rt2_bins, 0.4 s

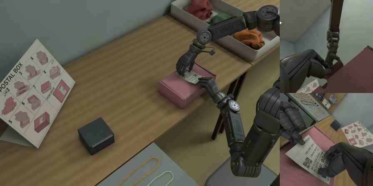R 555 73 89, 0 0 -100, 7 100 0, 34, tips 13 16 105, 18 63 105, 3 63 105, -10 64 102, -23 65 92. L 465 71 100, 95 2 -31, -31 0 -95, 0, tips 13 -34 104, 14 -42 105, 5 -37 55, -9 -35 48, -18 -34 44. Base. Camera -66 941 1076, 50 -45 -74, -66 -75 1

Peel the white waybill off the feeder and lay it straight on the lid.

0 128 128 126 128 128 128 144 128 128 128 128 128 128 128 128 128 128 128 128 128 128 128 128 128 128 128 128 128 255 128 128 128 128 128 128 128 128 128 128 128 128 128 128 128 128 128 128
